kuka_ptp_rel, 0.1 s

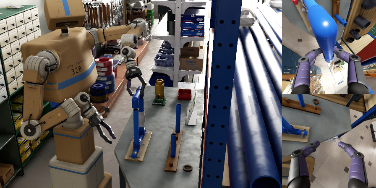R joints -2 27 -20 137 -35 -90 142, 370 -253 1044, 67 -8 -74, 15 -96 23, 50, tips 0 -34 146, 0 33 146. L joints 102 19 -96 114 -55 -19 3, 420 -3 1181, 41 -50 -76, 91 12 41, 21, tips 0 17 145, 0 -21 146. Torso joints 672. Base. Camera 971 -1504 1899, -31 86 -41, 94 33 -1

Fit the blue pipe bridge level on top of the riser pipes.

R: GRIP(50.0)
L: PTP_REL {A1 -0.41, A2 0.03, A3 -0.08, A4 -0.65, A5 0.35, A6 0.33, A7 -0.62}
L: GRIP(6.1)
